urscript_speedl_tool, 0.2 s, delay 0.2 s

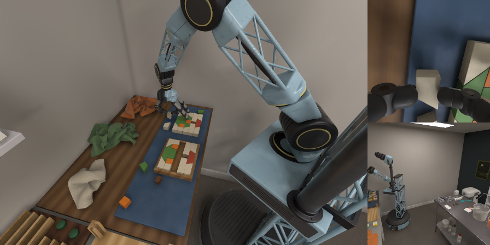R -67 634 815, 7 100 0, 99 -7 -14, 21, tips 0 -25 158, 30 109 169, 0 20 161, -30 109 169. Camera 687, 2 65 76, 100 -3 0

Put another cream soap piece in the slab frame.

speedl(in_tool([-0.190, 0.097, -0.036, 0.01, -0.01, 0.11]), a=5)
rq_move(244)
set_thumb([0.000, 0.000, 0.000])
set_index([0.000, 0.000, 0.000])
set_middle([0.000, 0.000, 0.000])
set_ring([0.000, -0.005, 0.002])
